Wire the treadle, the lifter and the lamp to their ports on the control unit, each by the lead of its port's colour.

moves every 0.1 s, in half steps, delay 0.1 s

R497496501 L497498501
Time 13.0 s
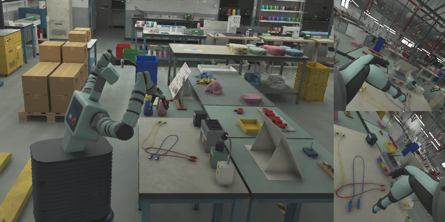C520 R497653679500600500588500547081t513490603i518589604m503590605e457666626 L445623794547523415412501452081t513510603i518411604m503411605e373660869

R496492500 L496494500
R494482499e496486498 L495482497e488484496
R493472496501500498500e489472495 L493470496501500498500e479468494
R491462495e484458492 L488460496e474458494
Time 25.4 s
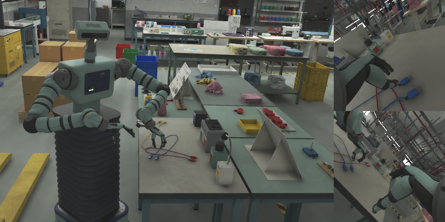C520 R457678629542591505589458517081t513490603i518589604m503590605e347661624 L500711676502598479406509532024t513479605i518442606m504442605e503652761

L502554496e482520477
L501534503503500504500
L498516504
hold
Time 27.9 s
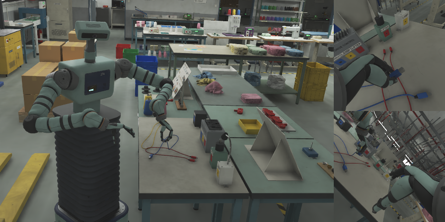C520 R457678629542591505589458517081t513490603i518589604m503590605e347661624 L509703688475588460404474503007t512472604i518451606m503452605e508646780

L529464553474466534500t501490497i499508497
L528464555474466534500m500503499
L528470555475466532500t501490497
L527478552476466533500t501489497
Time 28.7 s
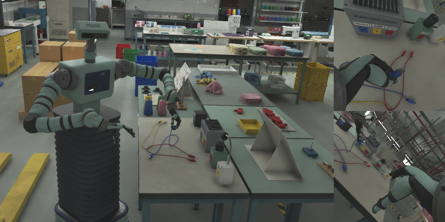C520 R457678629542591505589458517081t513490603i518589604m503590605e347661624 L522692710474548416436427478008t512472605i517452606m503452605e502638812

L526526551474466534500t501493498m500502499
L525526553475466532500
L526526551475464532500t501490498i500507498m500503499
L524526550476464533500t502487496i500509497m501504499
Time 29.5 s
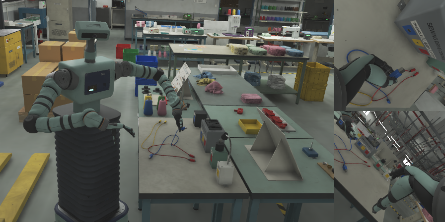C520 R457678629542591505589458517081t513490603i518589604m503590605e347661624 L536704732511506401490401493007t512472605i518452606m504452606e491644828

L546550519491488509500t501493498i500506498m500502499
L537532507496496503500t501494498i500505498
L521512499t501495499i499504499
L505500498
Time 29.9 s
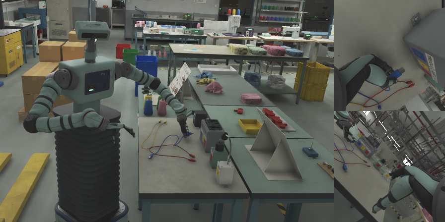C520 R457678629542591505589458517081t513490603i518589604m503590605e347661624 L547715737520499402500400501008t512473605i518452606m504452606e487659824

Lt501492498i499505498
Lt500493498i500505498
hold
hold
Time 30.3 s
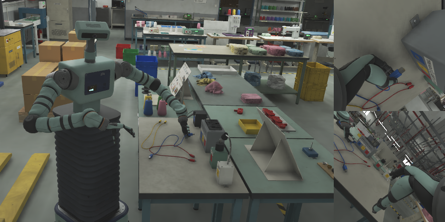C520 R457678629542591505589458517081t513490603i518589604m503590605e347661624 L548715737521500402500400500008t513473605i518452606m504452605e487659823

hold
Lt501492498i499506498
L496498498
Lt501491498
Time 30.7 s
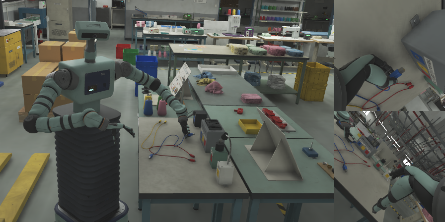C520 R457678629542591505589458517081t513490603i518589604m503590605e347661624 L548715737521500402500400500008t512473605i518452606m504452605e487659823

hold
hold
L476494499t501493498
L455492495504500500500i500505499
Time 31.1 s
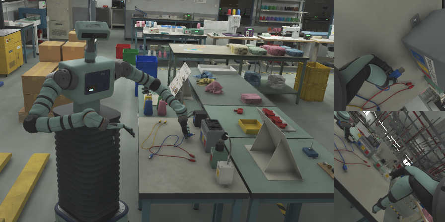C520 R457678629542591505589458517081t513490603i518589604m503590605e347661624 L547715737521500402500400500008t512472605i518452606m504452606e487659823

L452492493521502504500
L456492493537502507500t500494498
L474492498546500510500t500495499
L493494501548500511500i500504499m500501500
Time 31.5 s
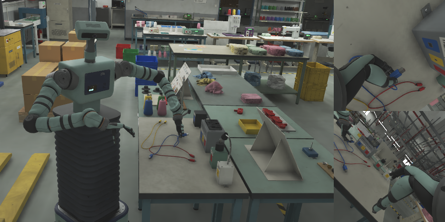C520 R457678629542591504589458517081t513490603i518589604m503590605e347661624 L537715735520519404504402481008t512473605i518452606m504452606e493645824

L499496497538502508500t500495499e543436446
L496498495527502505500t500495499e547422430
L496496495522500505500e544414414
L501494503522500505500t500496499m500502499e534416412
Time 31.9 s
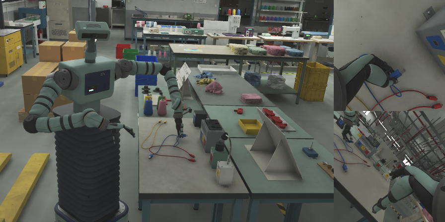C520 R457678629542591504589458517081t513490603i518589604m503590605e347661624 L537716735518543412509410458009t512473605i518452606m504452606e504628813

L505492507521500502500e524434418
L503494504529500504500i499503499e518444412
L500496500539500507500t501496499m500501499e514450393
L501496498537500507500e507462403
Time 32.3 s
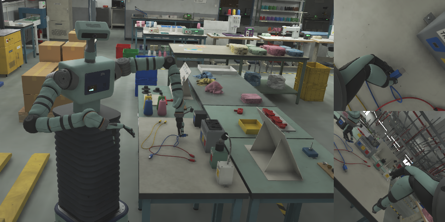C520 R457678629542591505589458517081t513490603i518589604m503590605e347661624 L537716736516560422512420441009t512473605i518452606m504452606e510612795

L500496496529500506500
L499496497519500503500
hold
Lt500496499
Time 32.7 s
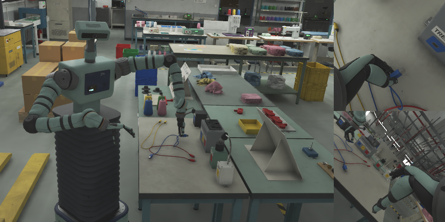C520 R457678629542591505589458517081t513490603i518589604m503590605e347661624 L538716736514574434515433428009t512473605i518451606m504452605e510606780

Lm500501500
L497498501
hold
Li500503499
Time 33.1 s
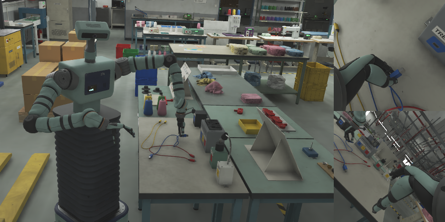C520 R457678629542591505589458517081t513490603i518589604m503590605e347661624 L538716736514574434515433427009t512473605i518451606m504452606e510606779

Lt500499500i500501500m500501500
Lt500501500i500499500m500499500
Li500499500
Lt500502500i500498500m500498500
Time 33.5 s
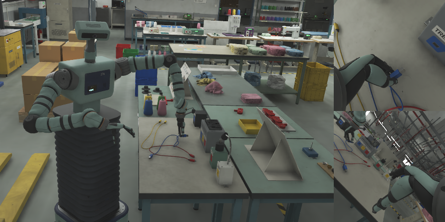C520 R457678629542591505589458517081t513490603i518589604m503590605e347661624 L538716736514574434515433427011t512474605i518451607m504452606e510606779

Lt500503500i500497500m500497500
Lt500505500i500495500m500494500
Lt500508499i500490499m500490499
Lt500512499i500486499m500486499
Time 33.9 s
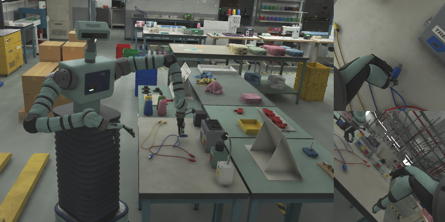C520 R457678629542591505589458517081t513490603i518589604m503590605e347661624 L538716736514574434515433427018t512478605i518447606m504447606e510606779

Lt501509499i500489499
Lt501505500m500493500
hold
hold
